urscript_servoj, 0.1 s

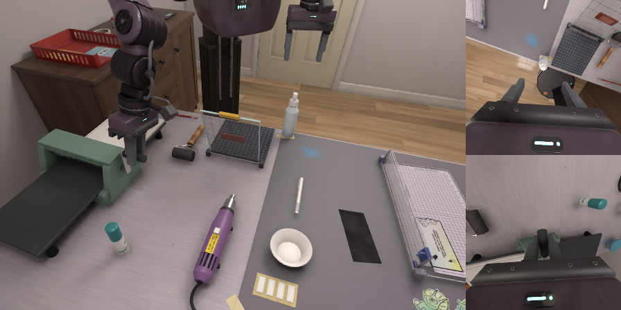R joints -37 129 7 93 -53 14 78, 483 -516 128, 8 -22 -97, 64 -73 22, 19. L joints 132 6 -113 94 -69 40 147, 448 -24 270, 0 0 -100, -50 -87 0, 77. Torso joints 689. Camera 995 -544 564, -64 36 -67, 47 88 2
servoj([-0.6532, 2.2539, 0.1291, 1.6280, -0.9289, 0.2511, 1.3578]) # right
rq_move(211) # right
servoj([2.3032, 0.1060, -1.9713, 1.6423, -1.2008, 0.6964, 2.5673]) # left
rq_move(76) # left
set_torso([0.689])

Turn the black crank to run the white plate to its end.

servoj([-0.6318, 2.2439, 0.1249, 1.6645, -0.9388, 0.2337, 1.3744]) # right
rq_move(218) # right
servoj([2.3040, 0.1078, -1.9703, 1.6450, -1.2010, 0.6958, 2.5684]) # left
